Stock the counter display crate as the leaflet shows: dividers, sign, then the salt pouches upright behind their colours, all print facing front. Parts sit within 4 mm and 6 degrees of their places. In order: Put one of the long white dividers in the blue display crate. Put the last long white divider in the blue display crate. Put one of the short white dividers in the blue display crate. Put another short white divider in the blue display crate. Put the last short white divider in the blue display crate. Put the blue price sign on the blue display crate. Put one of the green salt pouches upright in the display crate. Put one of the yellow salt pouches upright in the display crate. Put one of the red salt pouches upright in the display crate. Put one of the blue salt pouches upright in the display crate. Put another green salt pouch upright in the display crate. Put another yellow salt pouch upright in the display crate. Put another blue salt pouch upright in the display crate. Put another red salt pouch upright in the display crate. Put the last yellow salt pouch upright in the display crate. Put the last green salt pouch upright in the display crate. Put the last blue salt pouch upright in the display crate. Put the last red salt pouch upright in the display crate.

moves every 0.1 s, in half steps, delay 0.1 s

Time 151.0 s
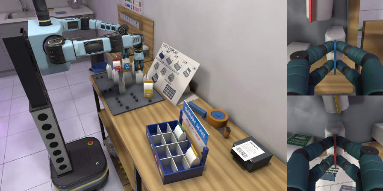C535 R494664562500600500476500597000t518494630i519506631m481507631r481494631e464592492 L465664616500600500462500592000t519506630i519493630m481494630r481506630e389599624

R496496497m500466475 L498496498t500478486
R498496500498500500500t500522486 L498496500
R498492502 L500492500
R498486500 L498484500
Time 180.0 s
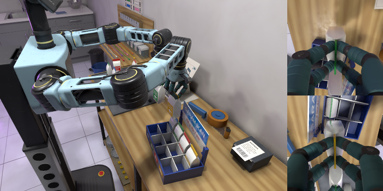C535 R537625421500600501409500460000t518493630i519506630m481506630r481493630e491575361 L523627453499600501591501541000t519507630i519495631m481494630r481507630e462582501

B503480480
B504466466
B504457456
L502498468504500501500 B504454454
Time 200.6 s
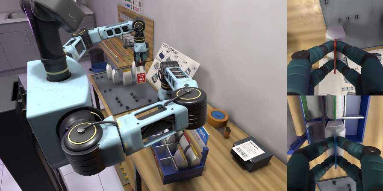C535 R529654426499600500403499477000t518495630i519507630m481507630r481495631e533587350 L497625501500600500475500597000t519506630i519494631m481494630r481506630e423588495

R499558496
R499538496
R499522496
hold
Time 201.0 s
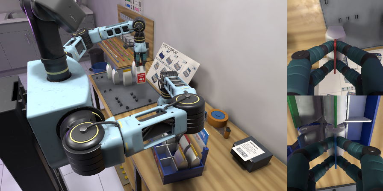C535 R529662426499600500403499477000t518495630i519507630m481507630r481495631e533591351 L498625501500600500475500597000t519506630i519494631m481494630r481506630e423588495

hold
hold
R499498496t500516492i501474483m501473482r501527482 L503496484500506500500
Rt500505497i500490495m500490495r500510495 L508496469500512500500
R499496496t500499500i500501500m500501500r500499500 L516498442500522500500
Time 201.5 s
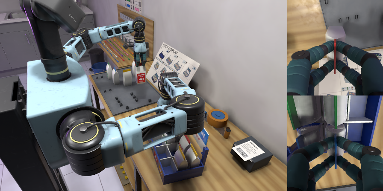C535 R529663426499600500403500477000t518495630i519507630m481507630r481495631e533591351 L498625501500600500475500597000t519506630i519494631m481494630r481506630e423588495

R499494496t500497500i500503500m500503500r500497500 L524498419500532500500
R499488496t500495500i500505500m500505500r500495500 L532498400500540500500
R499478494t500491500i500509500m500509500r500490500 L536498391500544500500
R506466481 L535498387500544500500
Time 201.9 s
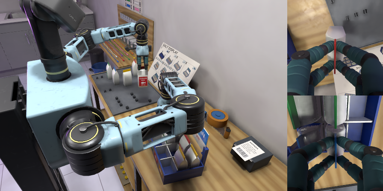C535 R529662426500600500403500477005t518490630i519511630m481511631r481491631e533591350 L503625487500600500496500600000t519506630i519494631m481494630r481506630e430588494

R514454462i500505500m500505500 L535498387498544500500
R527450436t500498501m500501500r500497500 L535498387498546500500
R538450412 L535498387498546500500
R547454397 L535498387498546500500e573490472
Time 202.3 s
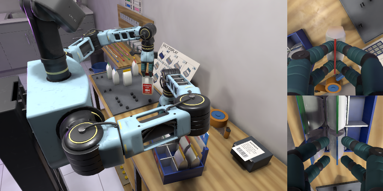C535 R532656421500600501403500477018t518484630i519517631m481517631r481483631e536587345 L509626470500600500519500598000t519506630i519494631m481494630r481506630e438588493

R551456390 L535498387498544500500e576492466
R549458387 L535498389500544500500e575490462
R549456387i500500501 L534498391500544500500e578496455
R549456387e496482399 L534498391500546500500
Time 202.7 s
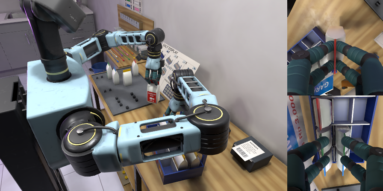C535 R542647401500600501403500477018t518483631i519517631m481517631r481483631e540583321 L516626448499600500548500587000t519506630i519494631m481494630r481506630e454587486

R549456387e489482402 L535498389498546500500t500474483i500539468m500531479r500470479
R549456387 L535498389498546500500
R549458387 L535500389498544500500
R551456390 L536500391498544500500
